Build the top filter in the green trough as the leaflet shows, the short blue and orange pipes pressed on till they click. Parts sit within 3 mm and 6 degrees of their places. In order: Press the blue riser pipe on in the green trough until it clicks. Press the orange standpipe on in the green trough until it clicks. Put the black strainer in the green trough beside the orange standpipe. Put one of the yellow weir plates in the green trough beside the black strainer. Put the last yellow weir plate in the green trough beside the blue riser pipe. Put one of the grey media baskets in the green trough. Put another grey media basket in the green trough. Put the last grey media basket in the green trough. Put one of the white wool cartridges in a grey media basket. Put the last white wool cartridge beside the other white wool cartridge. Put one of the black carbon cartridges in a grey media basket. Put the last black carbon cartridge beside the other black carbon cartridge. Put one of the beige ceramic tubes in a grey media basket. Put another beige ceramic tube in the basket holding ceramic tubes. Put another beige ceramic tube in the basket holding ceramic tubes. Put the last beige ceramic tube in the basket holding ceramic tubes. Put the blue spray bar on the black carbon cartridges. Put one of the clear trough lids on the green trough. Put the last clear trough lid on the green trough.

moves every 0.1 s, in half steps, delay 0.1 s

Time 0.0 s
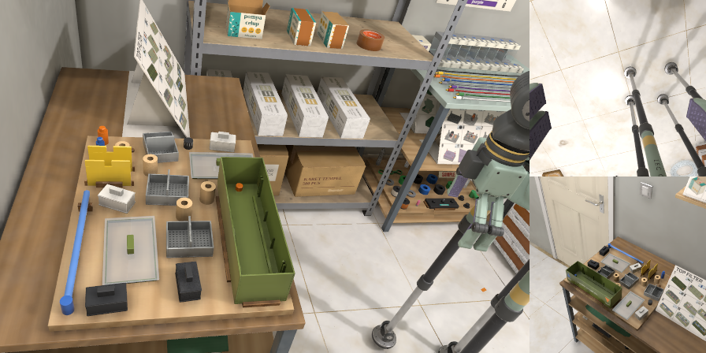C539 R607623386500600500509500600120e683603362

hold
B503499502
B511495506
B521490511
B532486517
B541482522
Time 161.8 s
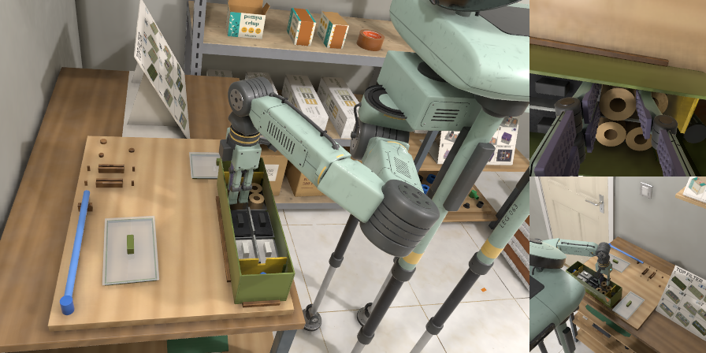C539 R509668438500600500467500594034e571612372

R500508500
hold
hold
hold
R500500500500500500510
R500500500500500500505
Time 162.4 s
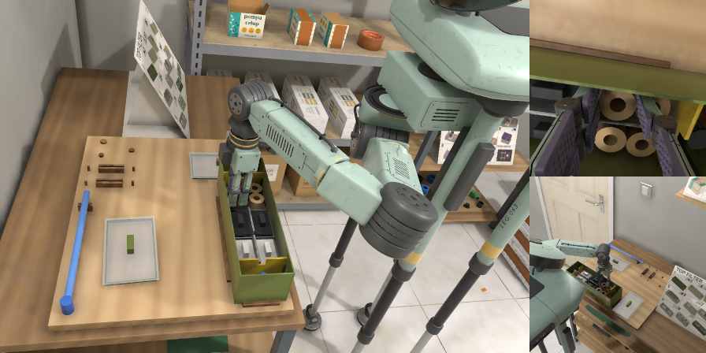C539 R509669438500600500467500594034e570614372

hold
hold
R500488500
R500464500
R498436499e504466508
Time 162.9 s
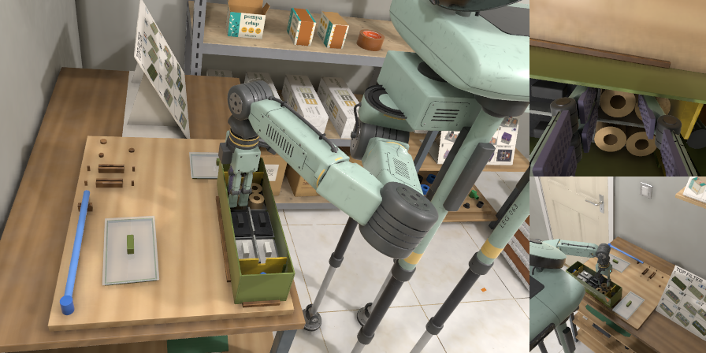C539 R509669438500600500467500594040e571613372

R499414497e505456512
R482422486500506500500e497470510
R453448462501518498500e484494505
R439480449501528498500e474512502
R440498451500534500500
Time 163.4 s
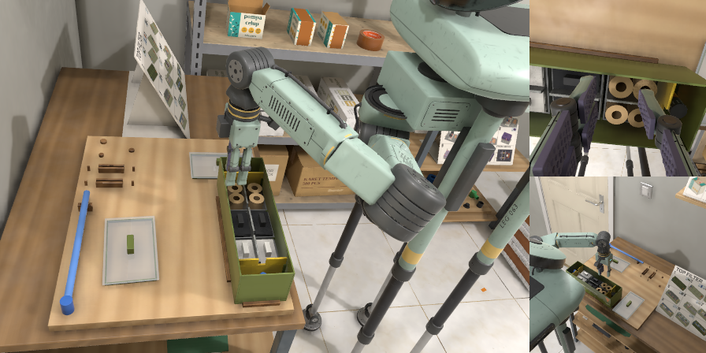C539 R504651434499600500472500596040e570606374

R446506458497536501500e479510501
R452508459498536499500e487490506
R450510459500538500500e486494506
R452510461499538502500
R452510461499536502500
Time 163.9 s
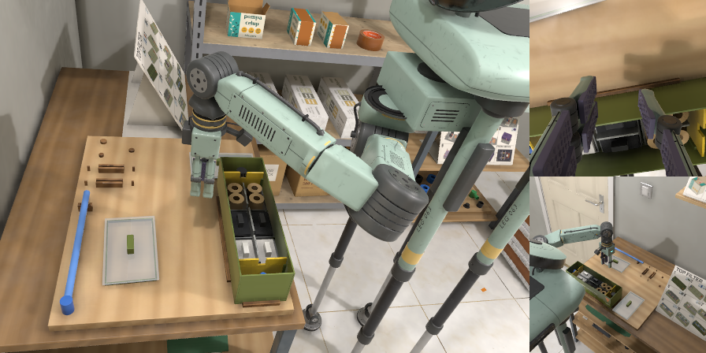C539 R490651422501600501505499600040e564608375

R453512462499536502500
R452514459499538502500e475512505
R452514461497538501500e478492510
R452512461497536501500e477486512
R452510461499536502500e476498509
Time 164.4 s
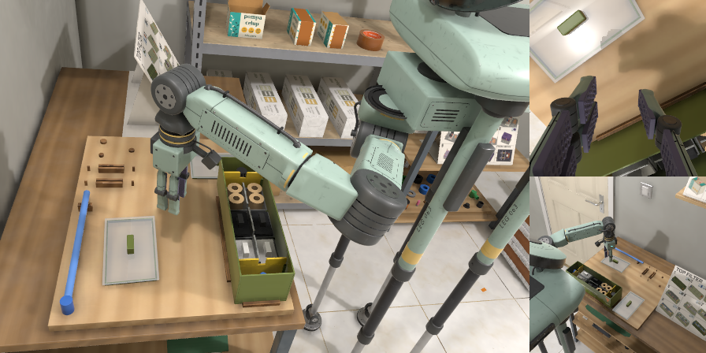C539 R477654412500600501539499592040e558611376

R452510459499536502500e474506508
R452512461499536502500
R452512461499538502500
R452512461499538502500
R453512462497536501500
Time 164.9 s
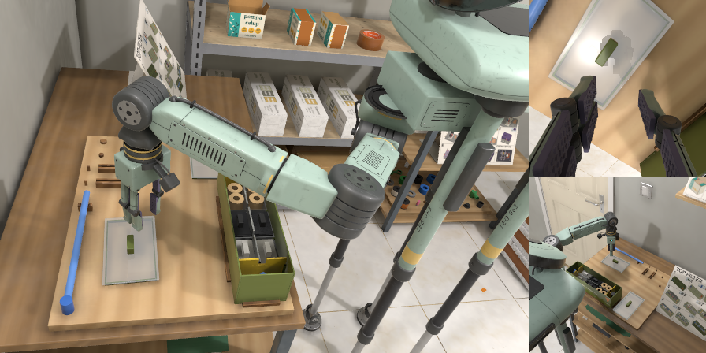C539 R464657401500600501568499574040e550613379

R452512461497536501500
R452512461499538502500e462506519
R453512462499536502500e462504521
R452514461497536501500e460504525
R452516461497538501500
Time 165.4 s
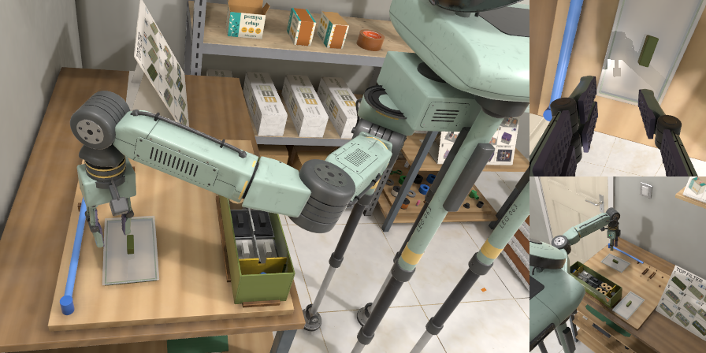C539 R451660391500600501589499546040e539616384

R450520459499534502500
R443526454499530502500
R452528461497520501500
R467528477497510501500
R483520486
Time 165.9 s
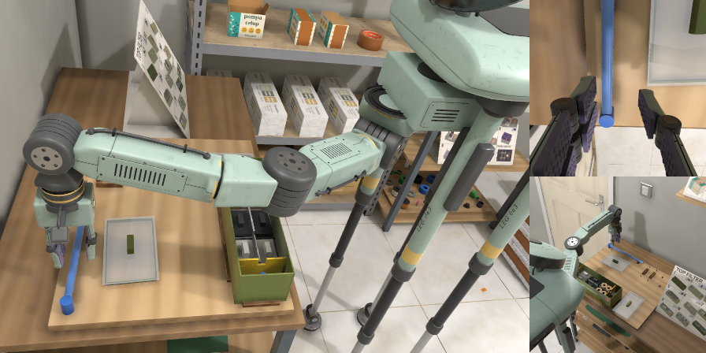C539 R437666380501600501598499519040e525620394

hold
R498502499
R500500500500500500500
hold
hold
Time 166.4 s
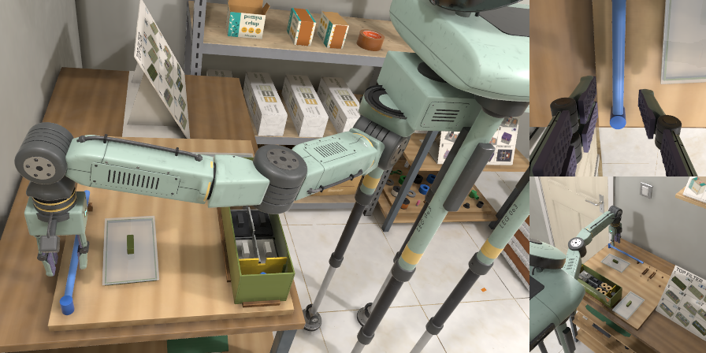C539 R435669378500600500598500518040e523621396

R500518500500500500488
R500534500
R501544498
R501542498
R503536499
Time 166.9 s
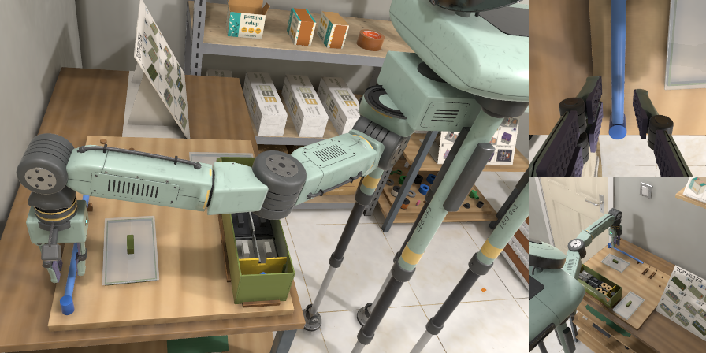C539 R435675378500600500598500518028e523624395

R502526501e506506494
R500514500
hold
hold
hold
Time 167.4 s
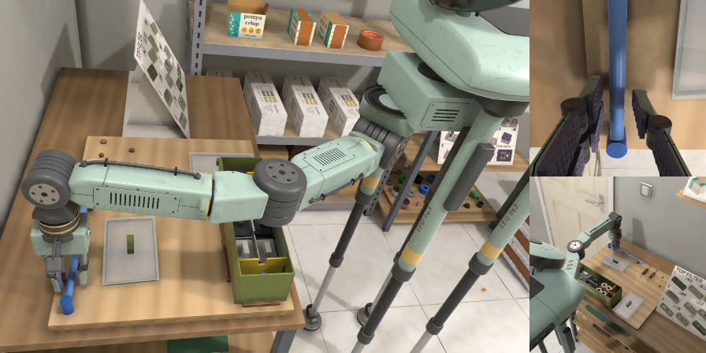C539 R436681378500600500598500518028e524626394

R500498500500500500472
hold
hold
hold
hold
hold
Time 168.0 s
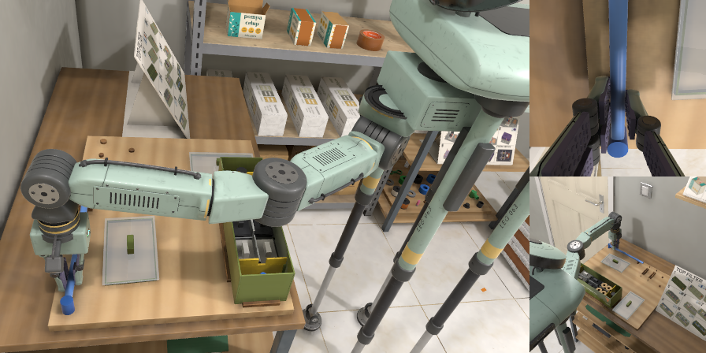C539 R436681378500600500598500518013e524626394

hold
hold
R500488500
R500466500
R515442505
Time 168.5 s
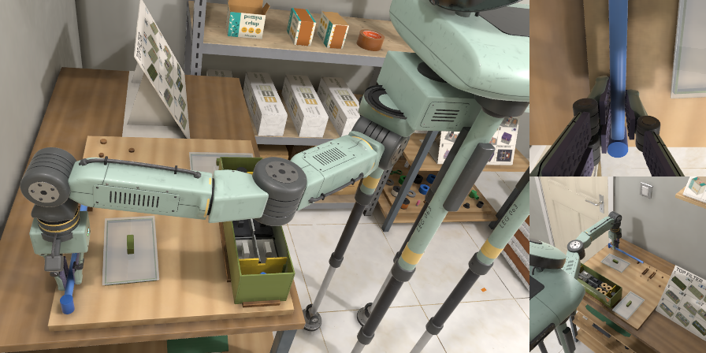C539 R436679378500600500598500518013e524626394

R542430512
R571432514e575466444
R591444519e591470439
R600460522e598478443
R606470524
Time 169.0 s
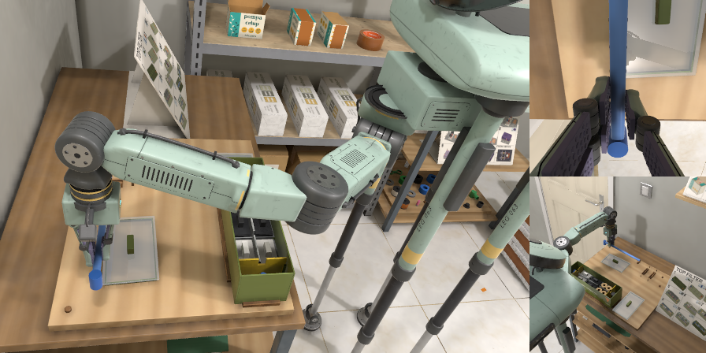C539 R452662382499600499598501518013e538618384

R606476524
R608480524e597486466
R608480524e604462477
R608480524e602462484
R608480524e599480488
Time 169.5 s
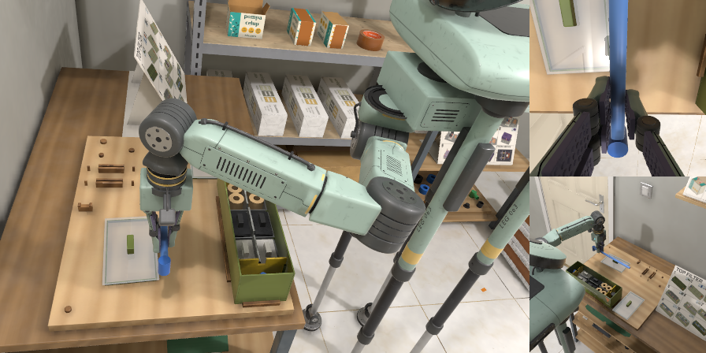C539 R480656388499600499598501518013e565613373

R606480524e593492492
R608482524e595492497
R610484525e596496502
R604488523e595502505
R598494521e591504510
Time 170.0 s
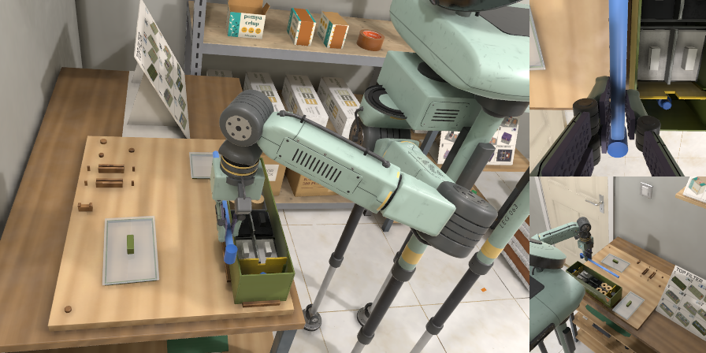C539 R509651394499600500598501518013e592609371

R578502519e578484519
R553512513e557476520
R525516506501500498500
R510516501
R502512501
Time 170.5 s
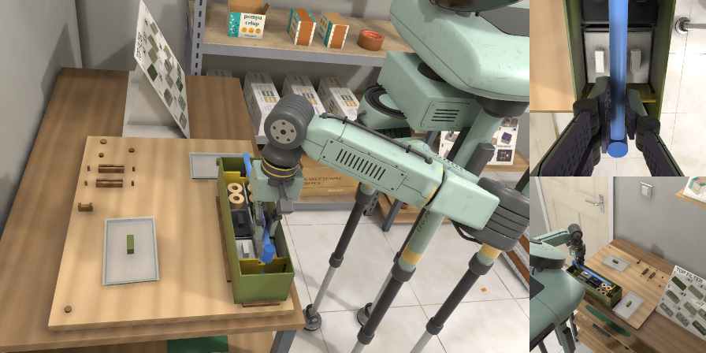C539 R524653397500600500598500518013e610607375

R500508500
R500506500
hold
hold
hold
R500520500
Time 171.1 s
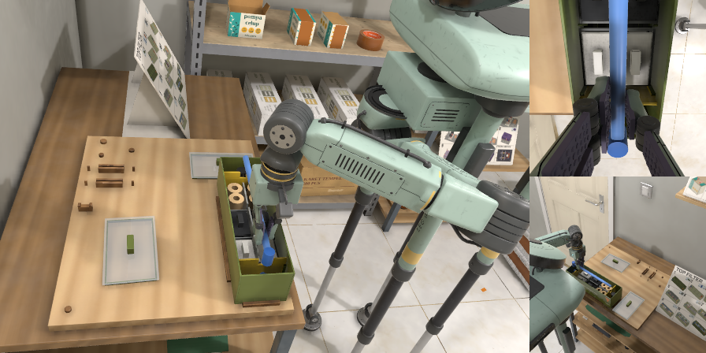C539 R524655397500600500598500518013e610608375

R500540500
R500542500e501518496
R500536500e505512497
R500528500
R500522500
